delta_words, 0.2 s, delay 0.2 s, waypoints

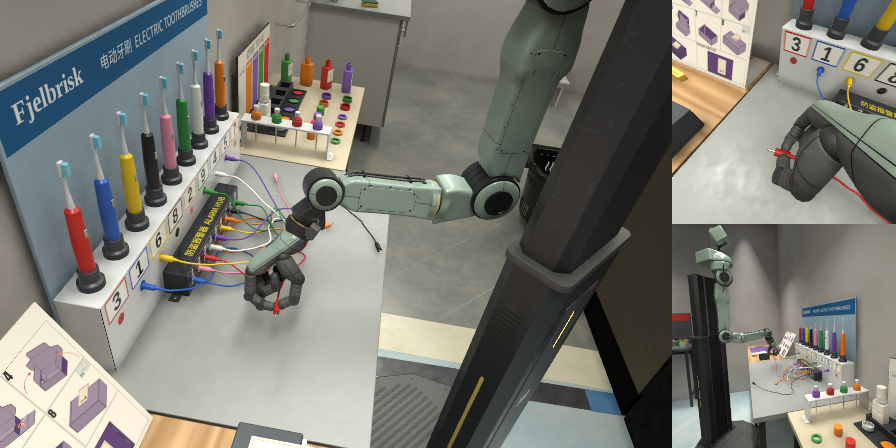R -38 742 678, 23 88 -41, -96 27 5, 0, tips 23 42 128, 25 66 131, 8 54 75, -13 52 68. Base. Camera 844, 7 60 80, 99 -11 0

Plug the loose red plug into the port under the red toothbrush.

R left 60 up 30 near 20 tipnear 1 cw 27 tipright 8t501511495i502490495m500500501r500500500 B501500500
